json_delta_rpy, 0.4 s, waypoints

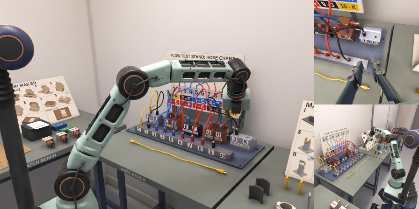R 604 -271 166, 42 19 -89, 45 -89 2, 23. Base. Camera -340 -709 572, 71 64 -29, 66 -75 -4

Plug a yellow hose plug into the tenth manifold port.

{"arm": {"position": {"x": -60.1, "y": -9.1, "z": -14.4}, "rotation": {"roll": -15.9, "pitch": 29.3, "yaw": 21.6}, "grip": 0.34}, "base": {"forward": 0.0, "left": -0.1, "turn_left": 0.0}}
